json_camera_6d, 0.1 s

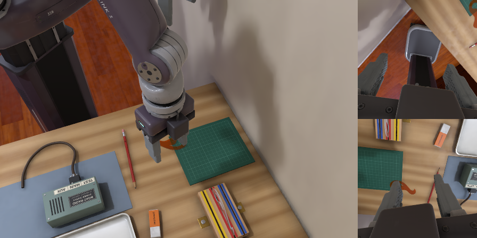R -21 53 639, 2 63 78, -78 49 -38, 54. L 0 -263 765, -1 57 82, -55 68 -48, 94. Camera 740, 1 -57 -82
{"right": {"position": [-0.021, 0.053, 0.639], "rotation": [0.623, 0.598, -0.505, -0.782, 0.494, -0.379], "gripper": 0.054}, "left": {"position": [0.000, -0.263, 0.765], "rotation": [0.838, 0.450, -0.308, -0.546, 0.684, -0.484], "gripper": 0.094}}

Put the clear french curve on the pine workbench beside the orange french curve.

{"right": {"position": [0.019, 0.080, 0.655], "rotation": [0.543, 0.621, -0.565, -0.839, 0.433, -0.330], "gripper": 0.046}, "left": {"position": [0.000, -0.263, 0.765], "rotation": [0.838, 0.451, -0.308, -0.546, 0.684, -0.485], "gripper": 0.094}}
